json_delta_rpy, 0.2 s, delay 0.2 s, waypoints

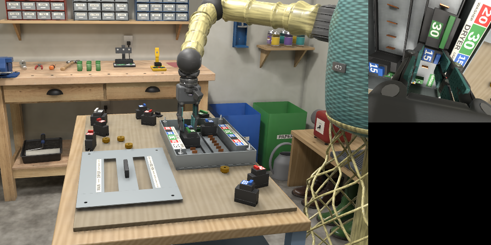R 610 -266 82, 1 0 -100, 99 -12 1, 33. Base. Camera 1054 1020 528, -30 -90 -31, -95 31 2

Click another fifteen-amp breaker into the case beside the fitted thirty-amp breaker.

{"arm": {"position": {"x": -0.8, "y": 0.1, "z": -4.7}, "grip": 0.21}}
